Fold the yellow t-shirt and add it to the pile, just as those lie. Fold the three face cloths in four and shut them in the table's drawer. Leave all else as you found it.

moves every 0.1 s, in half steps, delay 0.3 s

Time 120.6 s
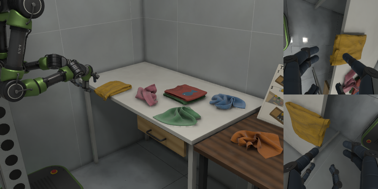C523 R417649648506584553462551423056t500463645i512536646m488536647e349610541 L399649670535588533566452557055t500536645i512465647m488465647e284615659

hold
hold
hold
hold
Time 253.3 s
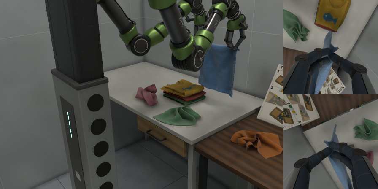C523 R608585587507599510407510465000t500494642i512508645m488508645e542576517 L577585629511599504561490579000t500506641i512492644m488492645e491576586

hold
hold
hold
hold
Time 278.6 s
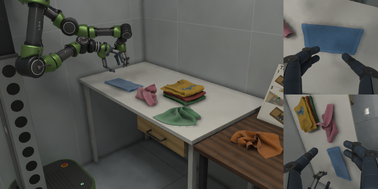C523 R457619646555582518426557466059t500461646i512537647m488537647e370590556 L458637712501600498431502572051t500535646i512467647m488467647e386568685

R497548500e500550503 L496548499e502548501
R497546500e500550503 L497546500e502548501
R497546500e500550503 L497546500e502548501
R497546500e500550503 L497546500e503548500
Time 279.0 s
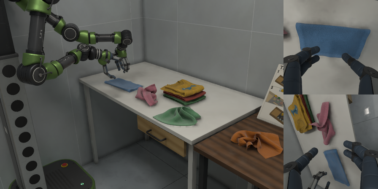C523 R458631646555582518426557466059t500461646i512537647m488537647e370599556 L458648712501600498431502572051t500535646i512467647m488467647e386576685

R497544500e500550503 L497544500e502548501
R497536500e500550503 L497536500e500550500
R497522500e500538503 L497522500e500536500
hold
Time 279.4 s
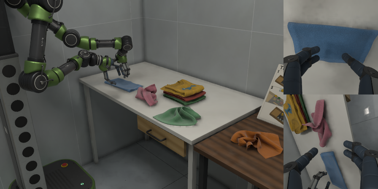C523 R458639646555582518426557466059t500461646i512537647m488537647e370608556 L458657712501600498431502572051t500535646i512467647m488467647e386586685

hold
hold
L498504499
L498510499
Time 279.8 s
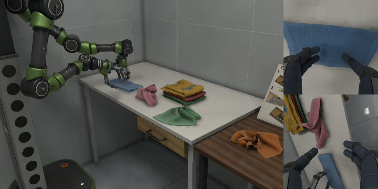C523 R458644646555582518426557466059t500461646i512537647m488537647e370615556 L458662712501600498431502572051t500535646i512467647m488467647e385593685

L497516500
L496522499
L496524499
L496526499
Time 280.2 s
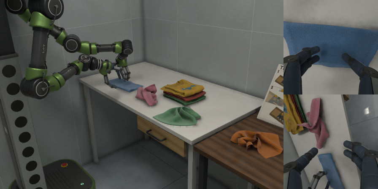C523 R457644646555582518426557466059t500461646i512537647m488537647e370615556 L458662712501600498431502572051t500535646i512467647m488467647e386592685

L497524500
L497524500
L497520500501500498500
L497516500
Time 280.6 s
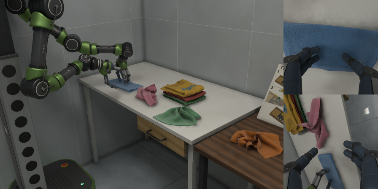C523 R458644646555582518426557466059t500461646i512537647m488537647e370615556 L458667712501600498431502572051t500535646i512467647m488467647e386592685

hold
hold
Li500499500
hold
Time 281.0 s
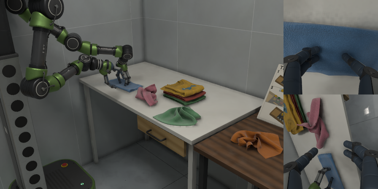C523 R458644646555582518426557466059t500461646i512537647m488537647e370615556 L458671712502600499431502572051t500535645i512467647m488467647e387590685

hold
Li500498500m500499500
Li500499500
L497504500t500494499i500504499m500504499
Lt500489498i500509499m500509499
Lt500484496i500512498m500512498
L496502499t500488498
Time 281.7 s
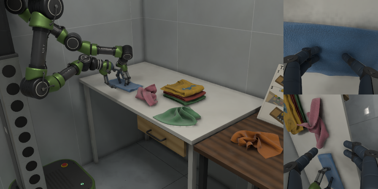C523 R457644646555582518426557466059t500461646i512537647m488537647e370615556 L458671712502600499431502572051t500535645i512467646m488467646e388590685

Lt500494499m500506499
Lt500501501i500501501m500501501
Lt500507503i500496502m500496502
Lt500510503i500493502m500493502
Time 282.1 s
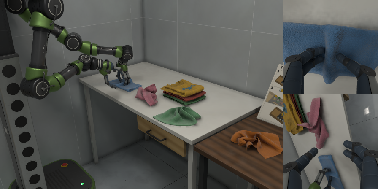C523 R458644646555582518426557466059t500461646i512537647m488537647e370615556 L458671712502600499431502572026t500520642i512477645m488477644e388590685

Lt500509502i500493501m500493501
Lt500508501i500493501m500493501
Lt500506501i500494501
Lt500505501m500496501
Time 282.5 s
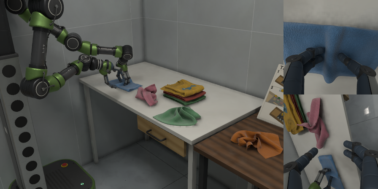C523 R457644646555582518426557466059t500461646i512537647m488537647e370615556 L458671712502600499431502572034t500526645i512475646m488474646e388590685

Lt500502501i500498501m500498501
Lt500493498i500506499m500506499
Lt500483495i500513497m500513497
Lt500477492i500518495m500518495
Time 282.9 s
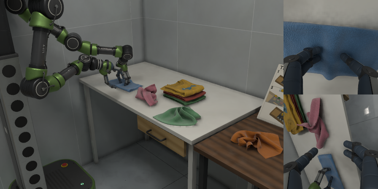C523 R457644646555582518426557466059t500461646i512537647m488537647e370615556 L458671712502600499431502572044t500531645i512470646m488470647e388590685

Lt500484495i500514497m500514497
Lt500494500i500506500m500506500
Lt500499502m500502501
Lt500504502i500499501m500497501
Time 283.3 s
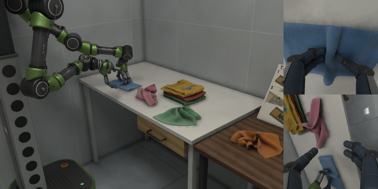C523 R458645646555582518426557466059t500461646i512537647m488537647e370615556 L458671712502600499431502572015t500514640i512482643m488483643e388590685

Lt500509503i500494502m500493502
Lt500511503i500492502m500492502
Lt500510503i500492502m500492502
Lt500508502i500493502m500493502
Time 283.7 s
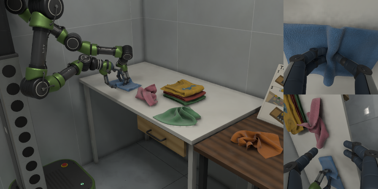C523 R457644646555582518426557466059t500461646i512537647m488537647e370615556 L458671712502600499431502572016t500516643i512483645m488483644e387590685

Lt500503501i500498501m500497501
Lt500496499i500504499m500503499
Lt500489497i500508498m500508498
Lt500484495i500512497m500512497
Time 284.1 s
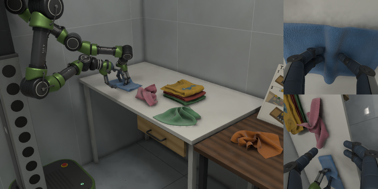C523 R457644646555582518426557466059t500461646i512537647m488537647e370615556 L458671712502600499431502572032t500525645i512476647m488476646e388590685

Lt500481492i500515495m500515495
Lt500485494i500513496m500513496
Lt500486495i500513496m500512497
Lt500488496m500509498
Lt500486494i500514495m500511496
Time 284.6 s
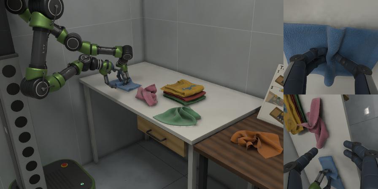C523 R458644646555582518426557466059t500461646i512537647m488537647e370615556 L458671712502600499431502572012t500513642i512484644m488485644e388590685

Lt500484493i500515495m500512496
hold
Lm500512496
Lt500484492i500513495m500512495
Li500513495
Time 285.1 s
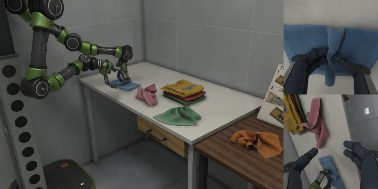C523 R457644646555582518426557466059t500461646i512537647m488537647e370615556 L458671712502600499431502572007t500512642i512487644m488489644e387590685

Lm500512495
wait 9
L497496500
L497490500
L496484499
L496478499500502497500
L497472500500504497500
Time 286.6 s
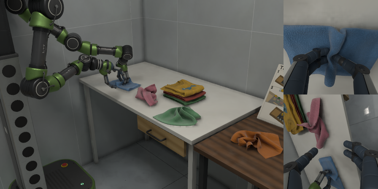C523 R458644646555582518426557466059t500461646i512537647m488537647e370615556 L458671712502600499431502572004t500510642i512490644m488490644e387590685

L496466502500504497500
L497462503500504497500
L496458502501504496500
L496456502501506496500
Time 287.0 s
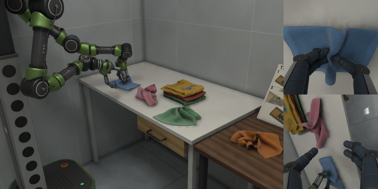C523 R458644646555582518426557466059t500461646i512537647m488537647e370615556 L458667712503600499432503573004t500510642i512490644m488490644e385593684

L496452502501508496500
L494450501500512497500
L494448501498516496500
L493448502498518496500
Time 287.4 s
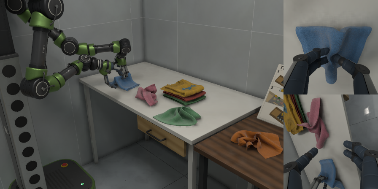C523 R458644646555582518426557466059t500461646i512537647m488537647e370615556 L457659712505600499434504575004t500510642i512490644m488490644e382596684

L490450502498518496500
L492450504499520494500i500513495
L490452502501522496500
L489454501501530498500
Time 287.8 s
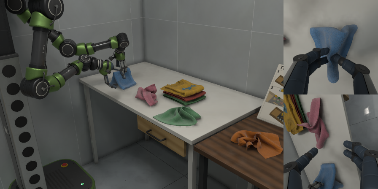C523 R458644646555582518426557466059t500461646i512537647m488537647e370615556 L457650712507600497442506581003t500510642i512489644m488490644e378599684

L486454499502536501500m500512495
L481456498502540501500
L478458498503542500500
L476462498503542500500
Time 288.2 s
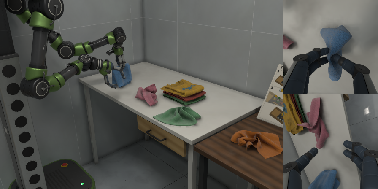C523 R458644646555582518426557466059t500461646i512537647m488537647e370615556 L455642713509600496455507589003t500510642i512489644m488490644e375602683

L473466498504540501500
L471470497504536501500i500514494
L467476493504532501500
L464478491503530500500
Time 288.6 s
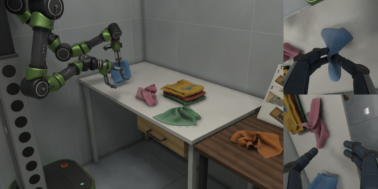C523 R458644646555582518426557466059t500461646i512537647m488537647e370615556 L452634712508600496480506598003t500510642i512489644m488491644e371605682

L459480490503528500500
L456482490503528500500
L456484490504526501500
L458488488503524503500
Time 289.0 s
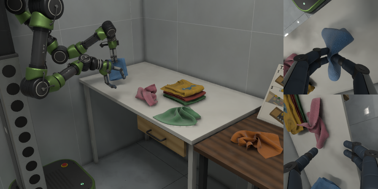C523 R458644646555582518426557466059t500461646i512537647m488537647e370615556 L446630711506600497500503600003t500510642i512490644m488491644e366609681

L460490488502520501500
L465492489502518501500t500484492
L468496492503514500500
L472496493502512501500
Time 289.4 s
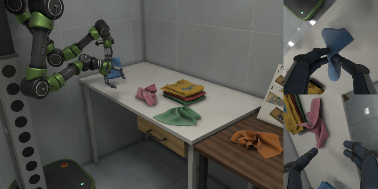C523 R457644646555582518426557466059t500461646i512537647m488537647e370615556 L439627709505600498516501599003t500510642i512490644m488491644e359612680

L478498492500510500500
hold
L493500499
hold
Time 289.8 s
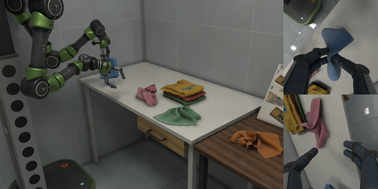C523 R457644646555582518426557466059t500461646i512537647m488537647e370615556 L434627708505600499524500597002t500510642i512490644m488491644e354615679

L497498500
hold
hold
hold
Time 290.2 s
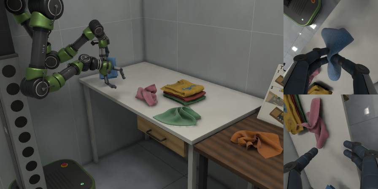C523 R457644646555582518426557466059t500461646i512537647m488537647e370615556 L432627708505600498526500596002t500509642i512490644m488491644e352616678

hold
hold
hold
hold
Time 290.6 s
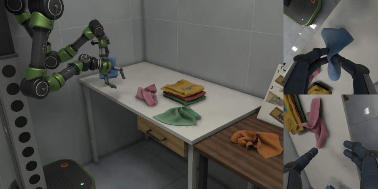C523 R457644646555582518426557466059t500461646i512537647m488537647e370615556 L432627708505600498526500597002t500509642i512490644m488491644e352616678

hold
hold
hold
hold
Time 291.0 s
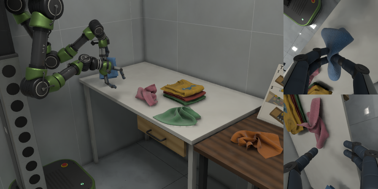C523 R457644646555582517426557466059t500461646i512537647m488537647e370615556 L432627708505600498526500597002t500509642i512490644m488491644e352616678

hold
hold
hold
hold
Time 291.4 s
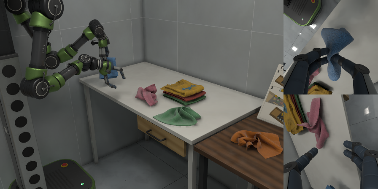C523 R457644646555582517426557466059t500461646i512537647m488537647e370615556 L432627708505600498526500597002t500509642i512490644m488491644e352616678

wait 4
B499497500
B496491500
B493483499
Lm500512495 B491475499
B488468499
B485463499
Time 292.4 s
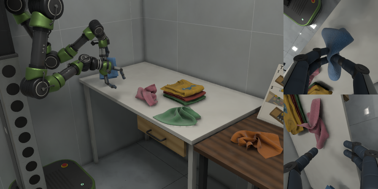C523 R458644645555582517426557465059t500461646i512537647m488537647e370615554 L432627707505600498526501597002t500509642i512490644m488491644e353616677

B483457499
B482452498
B480447498
B478443498
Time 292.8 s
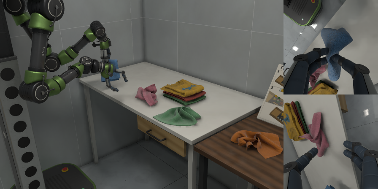C523 R462644630555582517426557466059t500461646i512537647m488537647e374615540 L437627692505600498526501596002t500510642i512490644m488491644e357616663

B476440498
B475438498
B475436498
B475434498
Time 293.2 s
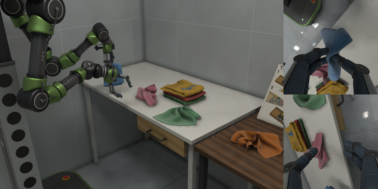C523 R469644610555582517426557466059t500461646i512537647m488537647e382615517 L444627672505600498527501596002t500510642i512490644m488491644e365616640

B475434498
B475435498
B475437497
B476439497
